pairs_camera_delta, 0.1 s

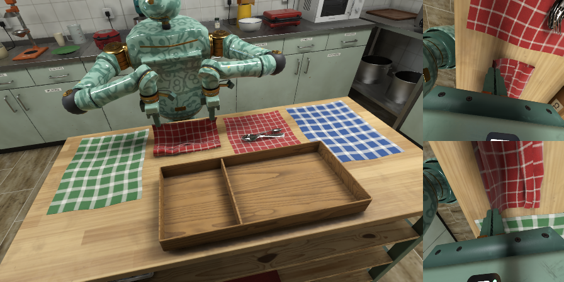R -224 -74 926, 4 70 72, 18 70 -69, 2. L 2 -104 953, 3 70 71, 18 70 -69, 2. Base. Camera 606, -6 -77 -63

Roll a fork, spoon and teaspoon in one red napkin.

R: position x=+2 y=+1 z=-21 rotation rx=+1.4 ry=-0.3 rz=+0.2 grip=-2 | L: position x=+2 y=+1 z=-20 rotation rx=+1.3 ry=-0.2 rz=+0.3 grip=-2 | base forward=+0 left=+0 turn_left=+0.0
